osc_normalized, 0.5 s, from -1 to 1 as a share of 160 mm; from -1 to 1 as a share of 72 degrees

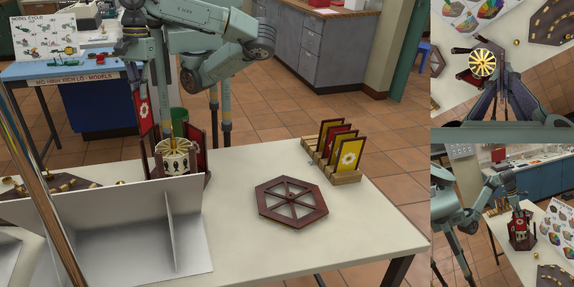R 524 -217 306, 15 -8 -99, -53 -85 -1, 4. Base. Camera 1348 -186 644, -82 18 -54, 23 97 -3

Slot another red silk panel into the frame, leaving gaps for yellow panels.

[0.001, 0.000, -0.128, 0.000, 0.000, 0.000, 1.00, 0.000, 0.000, 0.000]
